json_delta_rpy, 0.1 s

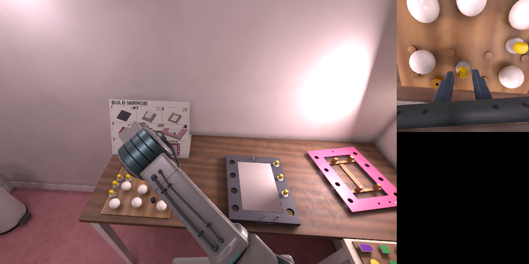R 579 375 54, 0 0 -100, -8 100 0, 31. Base. Camera 7 148 781, 75 -2 -67, -2 -100 0

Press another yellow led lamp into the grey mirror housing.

{"arm": {"position": {"x": -0.1, "y": -0.5, "z": -5.9}}}
